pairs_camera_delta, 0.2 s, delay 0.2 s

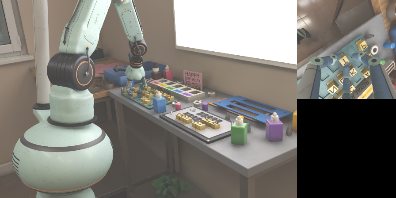R -75 -41 1532, -11 77 63, 52 -49 70, 33, tips 0 -24 146, 21 12 147, -21 12 146. Base. Camera 471, -9 -95 -31

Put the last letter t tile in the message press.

position x=+1 y=+3 z=+0 grip=-9 thumb thumb_x=+0 thumb_y=+4 thumb_z=+1 index index_x=-5 index_y=-3 index_z=+0 middle middle_x=+4 middle_y=-2 middle_z=+1 | base forward=+0 left=+0 turn_left=+0.0
